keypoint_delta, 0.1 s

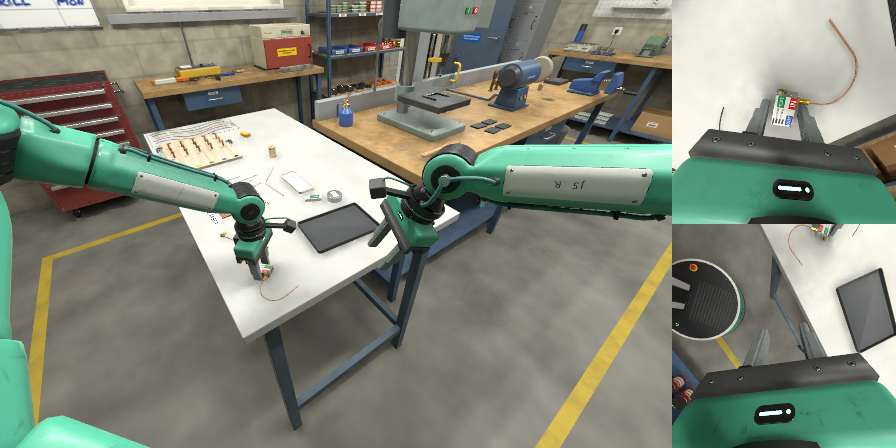R 86 390 388, -41 91 9, -27 -21 94, 45. L -193 549 490, 1 100 0, -18 0 -98, 42. Camera 563, 0 63 78, 100 0 0

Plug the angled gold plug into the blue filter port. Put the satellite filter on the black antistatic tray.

R497501502497499499499499500 L499495501
